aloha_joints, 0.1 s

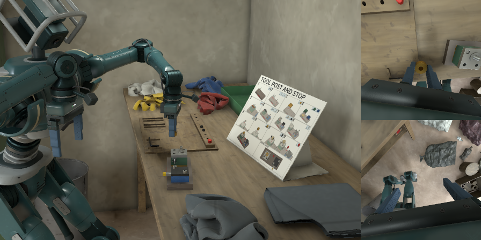R joints 135 81 -102 127 -64 111 -130, 290 -331 1060, 0 0 -100, 0 -100 0, 110. L joints 108 59 -113 115 -85 80 59, 409 261 891, 0 0 -100, 10 -100 0, 28. Torso joints 330. Base. Camera 857 -1369 1519, -24 92 -32, 97 25 0
[1.888, 1.034, -1.974, 2.012, -1.481, 1.391, 1.036, 0.26, 2.358, 1.418, -1.776, 2.222, -1.111, 1.944, -2.261, 1.00, 0.330, 0.000, 0.000, 0.000]

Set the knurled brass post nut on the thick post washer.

[1.886, 0.866, -1.925, 1.921, -1.416, 1.403, 1.392, 0.01, 2.357, 1.419, -1.776, 2.223, -1.111, 1.944, -2.262, 1.00, 0.330, 0.000, 0.000, 0.000]
